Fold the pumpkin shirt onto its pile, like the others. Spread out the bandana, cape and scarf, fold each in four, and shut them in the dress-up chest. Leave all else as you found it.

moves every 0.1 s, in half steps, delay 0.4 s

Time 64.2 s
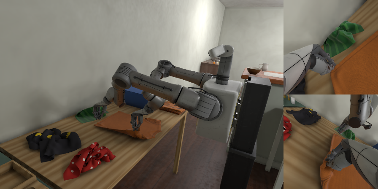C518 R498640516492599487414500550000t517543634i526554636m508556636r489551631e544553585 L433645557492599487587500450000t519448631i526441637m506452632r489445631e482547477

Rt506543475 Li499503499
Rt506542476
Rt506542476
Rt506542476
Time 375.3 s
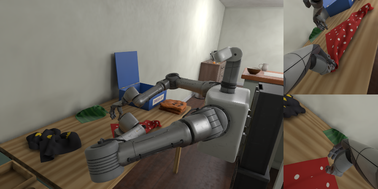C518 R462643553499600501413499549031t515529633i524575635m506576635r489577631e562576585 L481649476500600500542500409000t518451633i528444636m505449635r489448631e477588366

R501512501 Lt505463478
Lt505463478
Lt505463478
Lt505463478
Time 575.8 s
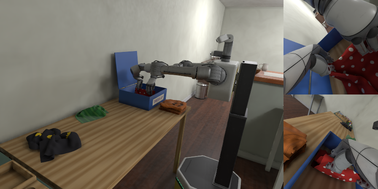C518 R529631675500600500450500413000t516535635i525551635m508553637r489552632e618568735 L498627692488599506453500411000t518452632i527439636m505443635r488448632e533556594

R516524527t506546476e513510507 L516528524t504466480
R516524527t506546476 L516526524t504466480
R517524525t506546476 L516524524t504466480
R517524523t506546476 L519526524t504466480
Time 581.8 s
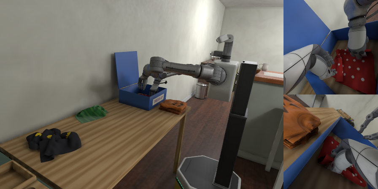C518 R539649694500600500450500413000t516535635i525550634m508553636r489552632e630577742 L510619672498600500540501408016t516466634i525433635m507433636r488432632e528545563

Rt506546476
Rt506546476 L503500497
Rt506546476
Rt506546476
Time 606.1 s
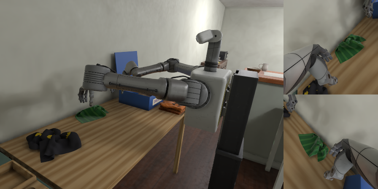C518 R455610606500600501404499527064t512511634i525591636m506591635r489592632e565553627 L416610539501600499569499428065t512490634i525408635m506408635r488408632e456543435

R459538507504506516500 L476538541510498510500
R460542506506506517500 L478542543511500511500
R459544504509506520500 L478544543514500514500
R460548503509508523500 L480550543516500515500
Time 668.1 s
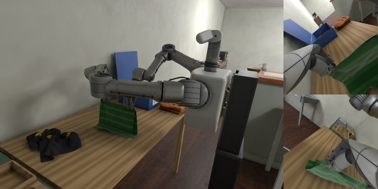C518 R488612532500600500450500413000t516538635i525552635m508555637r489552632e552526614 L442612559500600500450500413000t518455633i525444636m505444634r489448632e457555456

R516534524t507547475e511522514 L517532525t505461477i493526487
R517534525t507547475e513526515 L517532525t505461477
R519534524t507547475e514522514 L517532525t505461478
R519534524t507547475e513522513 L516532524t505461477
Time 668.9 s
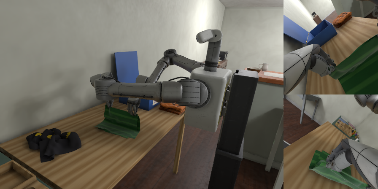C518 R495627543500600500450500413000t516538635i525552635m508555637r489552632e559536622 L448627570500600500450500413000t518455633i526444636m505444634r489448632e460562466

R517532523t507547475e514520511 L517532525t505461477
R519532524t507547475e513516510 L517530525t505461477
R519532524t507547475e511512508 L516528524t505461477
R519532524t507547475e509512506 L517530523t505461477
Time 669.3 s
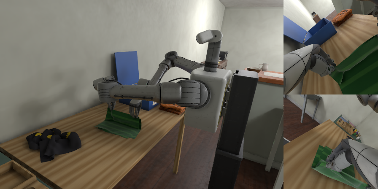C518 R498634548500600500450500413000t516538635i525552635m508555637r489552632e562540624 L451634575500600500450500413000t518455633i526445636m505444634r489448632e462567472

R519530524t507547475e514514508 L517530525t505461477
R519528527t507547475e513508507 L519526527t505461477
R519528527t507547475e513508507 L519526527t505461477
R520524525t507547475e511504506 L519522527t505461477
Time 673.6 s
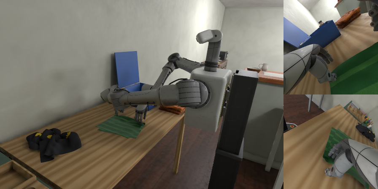C518 R510650570509598517451519415045t514520634i525581636m506581635r489582631e570543629 L464651597509598516452518414044t514479634i524419636m506419635r489418631e476583490

R507498507 L507498504503500500500
R509498511 L510496507504502499500
R510498513501500499500e497486497 L510496510
R511498514e501488499 L510496510504500499500
R511498514e501492499 L509496508
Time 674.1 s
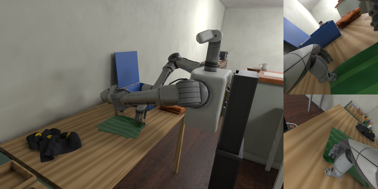C518 R511650571509598517451519415045t514520634i525581636m506581635r489582631e571543629 L464651597510598516452519414044t514479634i524419636m506419635r489418631e476584491

R511498514501500499500e508494503 L509496508504500499500
R510496513e503494500 L511492511
R511498514 L511494508
R510494513 L509492508
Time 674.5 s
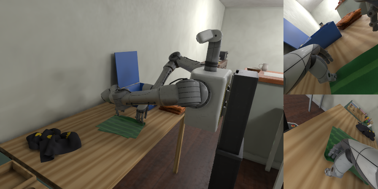C518 R512650574510598517451520415045t514520634i525581636m506581635r489582631e572541629 L466650600511598519451522415044t514479634i524419636m506419635r489418631e478584493

R510496513 L509494506501500499500
R509496508 L507494504
R506496506 L504494501503500500500
hold
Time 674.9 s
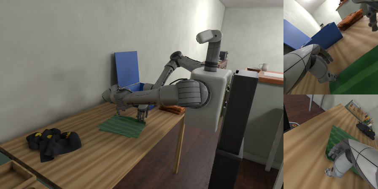C518 R514650578510598517452520415045t514520634i525581636m506581635r489582631e575539630 L467650603512597520451524416044t514479634i524419636m506419635r489418631e480584495

hold
hold
R504484499501502501500t500498500i500502500m500502500r500502500 L503482494499496501500t500502500i500499500m500498500r500499500
R504468501499506501500t499495500i500505500m500505500r500505500 L504464493494494503500t499505500i500495500m500495500r500495500
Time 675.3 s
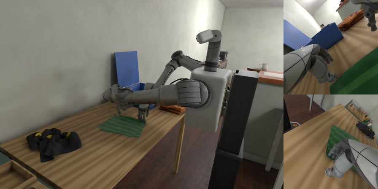C518 R516649580510598517451520415045t514520634i525581636m506581635r489582631e577538631 L468649605513597521451525416044t514479634i524419636m506419635r489418631e482584497

R504452501499508501500t499492500i500508500m500508500r500508500 L504450490493492504500t499508500i500492500m500492500r500492500e472464486
R504444501497508503500t499492500i500508500m500508500r500508500 L506442489493490504500t499509500i500491500m500492500r500491500
R503446500497512503500 L503446483492486503500t499506500
R501454499499518501500 L501452476492482503500m500497500
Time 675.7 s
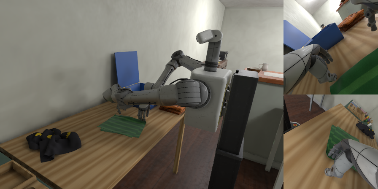C518 R516649580510598518451520415045t514520634i525581636m506582635r489582631e578538631 L468648605512597521452524416045t514480634i524419636m506419635r489418631e481584496

R499462499500520500500 L497460469493478501500
R497466500499522501500 L493464459494476500500
R496468501499522501500e514488500 L490466448494474500500e464444448
R494470503499522501500 L487470439494474500500e467440445
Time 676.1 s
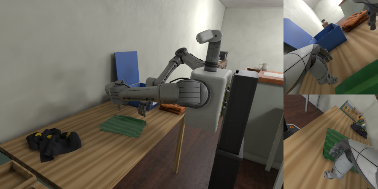C518 R517638581509598515445518418063t512511634i525590636m507591635r489591631e585532632 L469638603508598516458518411063t512489634i524409636m506410635r489409631e473575490

R492472503500522500500 L484472434494474500500e471450441
R492476503500524500500 L483474429493474499500
R489478503499524501500 L480476424493474499500
R489480506500522503500 L480480421493474499500
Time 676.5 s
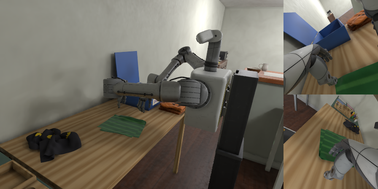C518 R516631582511599513433517428064t512511634i525591636m507591635r489592631e590529632 L467631595504599512474513404065t512490634i524409636m506408635r489408631e465564480

R487480507500522503500 L478480419494474500500
R489482506499522501500 L478480419493474501500
R487482507499522501500 L480484421492474500500
R486482506501522501500 L480484424493476499500e494484443
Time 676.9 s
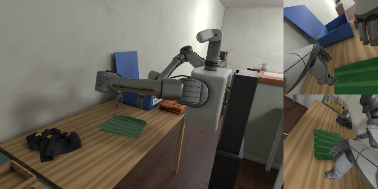C518 R514626583512599510421516440064t512511634i525591636m507591635r489592631e593528633 L463625581502600508493508401065t512490634i524409636m506408635r489408631e459555466

R487484507501524501500 L481486428493476499500
R487486507499524501500 L484486431492474500500
R486486509499526501500 L487484434492474497500
R484486510500526500500 L487486436493476496500
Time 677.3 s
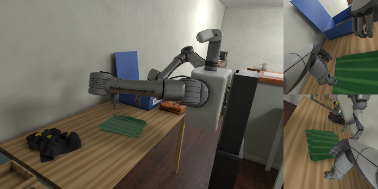C518 R511622585513599507413514454064t512511634i525591636m507591635r489592631e595528633 L458622564500600504512504401065t512490634i524409636m506408635r489408631e456553450

R485486513501528501500e486498497 L488488438493478496500
R483488514501528501500e487498499 L490490439492478497500
R485490516500528500500 L490490439492476497500
R483490517500528500500 L491490438493476496500
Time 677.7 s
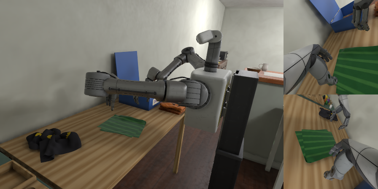C518 R508619587513599504406514470064t512511634i525591636m507591635r489592631e596530633 L455619549500600500531499405065t512490634i524409636m506408635r489408631e455550438

R480490520501528501500 L493490439493476496500
R480490520501528501500 L494490441493478496500e507480467
R483492520500526500500 L495492445493480496500
R485492518500522500500 L496494451494482497500
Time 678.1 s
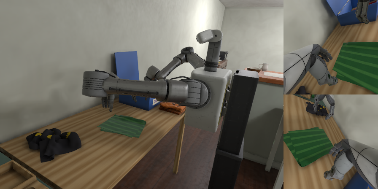C518 R504617590514599501401514490064t512511634i525591636m507591635r489592631e594530633 L452617536503600495547494412065t512490634i524409636m506408635r489408631e456547428

R486494514501518501500 L496496459494484497500
R490496510503514500500 L498496470496488499500
R494498506 L499496484
R499498501500502500500 L500498494497498500500
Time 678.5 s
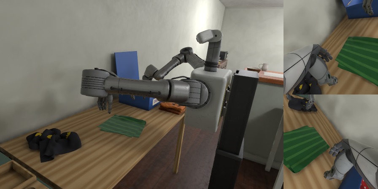C518 R500615594514599498401514510064t512511634i525591636m507591635r489592631e592530633 L451615524507599492560489421065t512490634i524409636m506408635r489408631e458544420

hold
hold
hold
hold
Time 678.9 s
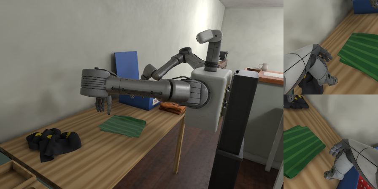C518 R497615597514599498403514520064t512511634i525591636m507591635r489592631e590530633 L450614518509599490567487427065t512490634i524409636m506408635r489408631e459543415

R503498500 L503500500
L501500501
hold
hold
hold
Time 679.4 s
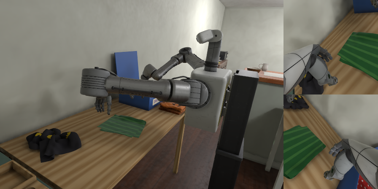C518 R497615597514599497403514520064t512511634i525591636m507591635r489592631e590531633 L450614518509599489567486427065t512490634i524409636m506408635r489408631e459542416

R504500487500496500500 L497502506503504500500
R507502476500492500500 L492506511504508501500
R510506462500488500500 L487512518506512503500
R511510452501486499500 L485516524507514504500
R512512445500484497500 L482518527509516506500
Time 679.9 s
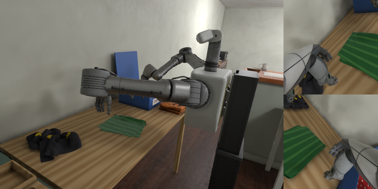C518 R498615597514599498403514520064t512511634i525591636m507591635r489592631e591530633 L450615518509599489567486427065t512490634i524409636m506408635r489408631e459543416

R511514441499482499500 L482520530510518504500
R511516441499480499500e467510493 L482522530510520504500
R510518439500480500500e463510492 L483522528510520504500
R508518441500480500500 L485522527511520506500
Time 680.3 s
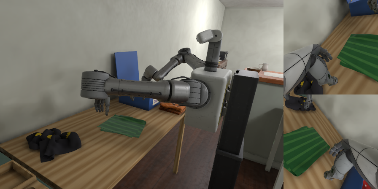C518 R499616589514599499402514511064t512511634i525591636m507591635r489592631e589532633 L446618523507600493560490421065t512490634i524409636m506408635r489408631e458546418

R507520442499480499500 L487524524511518506500
R505522443499480499500 L490524521510518504500
R505522443499480499500 L493524521510520504500
R504524445500480497500 L494524520511520506500
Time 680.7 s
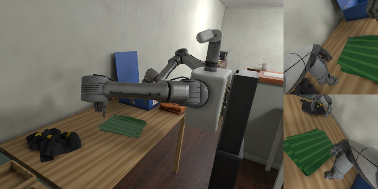C518 R501620576515599501401515497064t512511634i525591636m507591635r489592631e583533632 L442622530503600498548497412065t512490634i524409636m506408635r489408631e457550421

R501524448501480499500 L496524518511518506500
R501524448500480500500 L500526517510518504500
R500524449499480499500 L503526514510520504500e499512513
R497526449499480499500e456518482 L506524514510520504500
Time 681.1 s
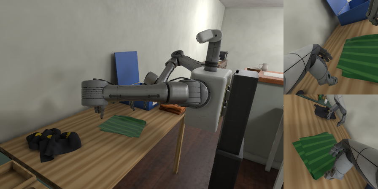C518 R502625565516599503403516483064t512511634i525591636m507591635r489592631e576538630 L440628535500600505535505406065t512490634i524409636m506408635r489408631e457555423

R495526448500478500500e453516479 L509524511508520503500
R493526445500476500500 L510524510507522501500
R491530446500476500500 L513524510508524500500
R491532446499476501500 L513526510508524500500
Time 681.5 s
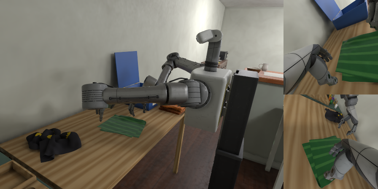C518 R502631554517598506407518469064t512511634i525591636m507591635r489592631e567542627 L439634539498599512521512403065t512490634i524409636m506408635r489408631e457559424

R490534448499474501500 L514526511507524499500
R491536452499474501500 L514528511506522500500e499414598
R493538459499474501500 L507526507507520501500
R496538467499478501500 L507530501504518501500
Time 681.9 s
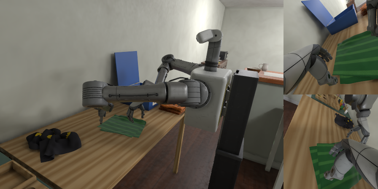C518 R500637543516598509414518453064t512511634i525591636m507591635r489592631e557546622 L441639542500598518504518402065t512490634i524409636m506408635r489408631e456558428

R498534476500484500500 L507528501503514500500
R501532484 L508532500500508500500
R501526490 L506526500
R501514496499500501500 L506516500500500500500
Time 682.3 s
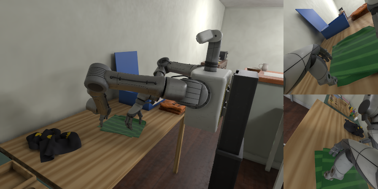C518 R497645534514598511424518438064t512511634i525591636m507591635r489592631e548552616 L442645544503597524488524404065t512490634i524409636m506408635r489408631e456544444

R503504500
hold
Ri500501500
hold
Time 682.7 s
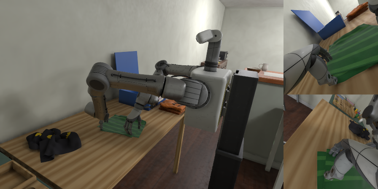C518 R497651531513598512427518434064t512511634i525591636m507591635r489592631e544558613 L443651544504597524483524404065t512490634i524409636m506408635r489408631e456545452

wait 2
R501500501
hold
Ri500500499
hold
Lt500499500
R503500500
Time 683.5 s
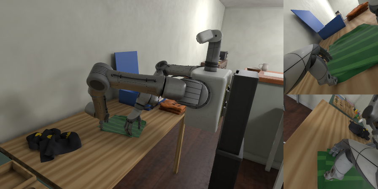C518 R497652531513599512427517434065t512510634i525592636m507591635r489592631e545559613 L443651544504597524484524404065t512490634i524409636m506408635r489408631e456545452

R507498499500498500500
R511498500500496500500i500500501e496490496
R514498500501494499500
R516498499500492500500
R518500498500492500500
R520500500500492500500
R520500500501492499500
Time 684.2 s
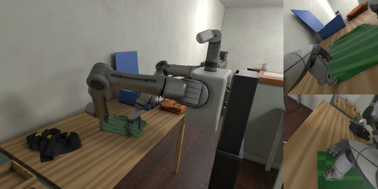C518 R498652531513599512428517433065t512510634i525592635m507592635r489592631e545558613 L443651544504597524484524404065t512490634i524409636m506408635r489408631e456545452

R520500500501492499500 Lt500500501
R520500500500490500500i500499500
R518500501500490500500
R517500503500492500500 Lt500501500
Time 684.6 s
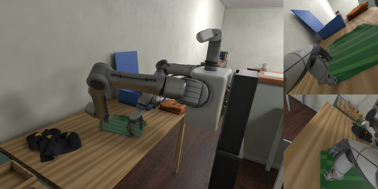C518 R501652531512598513432517429065t512510634i525592636m507591635r489592631e546557614 L443651544504597524484524404064t512489634i524409636m506408635r489408631e456545452

R514500503
R513500501500496500500
R510500501
R506500500501498499500
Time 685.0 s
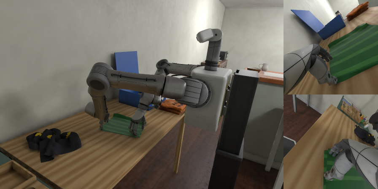C518 R505652531511598514437518425065t512510634i525592636m507591635r489592631e547556614 L443651544504597524484524404064t512489635i524409636m506408635r489408631e456545452

hold
Lt500501499
hold
R503492500 L501494499500498500500
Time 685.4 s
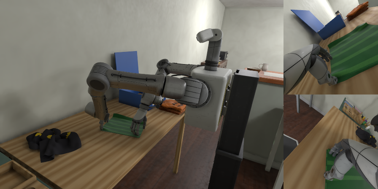C518 R507652532510599514439517423065t512510634i525592636m507591635r489592631e548555615 L443651544504597524484524404065t512489634i524409636m506408635r489408631e456545452

R503480500i501499500 L500480497499496501500
R500464500500502500500 L499462496496494501500
R500452500497504500500 L500448494493492501500
R501450504497508500500i500501500 L500444494492488500500t500500501
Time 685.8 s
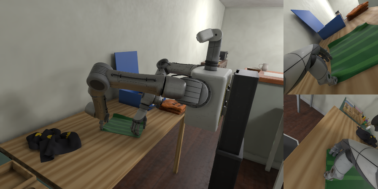C518 R507652532511598514439518423065t512510634i524592636m507591635r489592631e547555615 L443651544504597524484524404065t512489634i524409636m506408635r489408631e456545452

R500454508500512500500 L500452494492484500500
R499460516500516500500 L506464491490482499500
R496466521500522500500 L506470483490478499500e494572418
R497470531500524500500 L503470477492476497500e498562428
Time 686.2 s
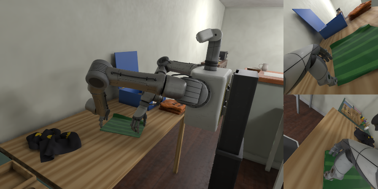C518 R507645532511598513438517423065t512510634i525591636m507591635r489592631e548550616 L442645543503598521487521403065t512490633i524409636m506408635r489408631e456540449

R499472541499524501500 L501470476493474499500e503540449
R499474550500524503500 L506472477493474499500e503518466
R499478555499526501500 L510478476493474499500
R495476559500526500500 L510476476492476500500
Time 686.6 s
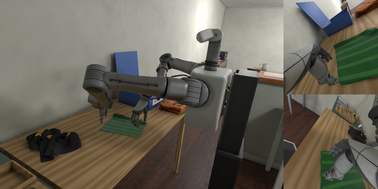C518 R506637535512599511430517431065t512510634i525592636m507591635r489592631e552544619 L442637541501599514501514401065t512490634i524409636m506408635r489408631e456546434

R495482562500526500500 L513486473490474499500
R493480561501524501500 L511482477492474497500
R495484559501524501500e538482515 L513486479492474497500
R493486558500524503500 L515488482493476499500
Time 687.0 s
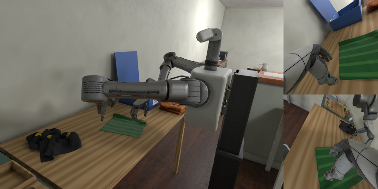C518 R505631545513599508418515445065t512510634i525592636m507591635r489592631e561541624 L442631536500600509520508402065t512490634i524409636m506408635r489408631e456552424

R490488552499526501500 L517490483490476499500
R490490547500524500500 L515490487492476497500
R489492542501522501500 L516490490494474497500
R489494540501522501500 L516494490496474496500
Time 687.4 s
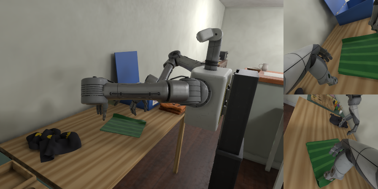C518 R504628557514599506409515461065t512510634i525592636m507591635r489592631e571538628 L444628531501600502538502408065t512490634i524409636m506408635r489408631e457552420

R486494540500522500500 L517494491496474496500
R486494537500522500500 L518492493497474497500
R486494537500520500500 L520492491496474499500e496498516
R485494538503520500500 L520494491494474497500e494494520
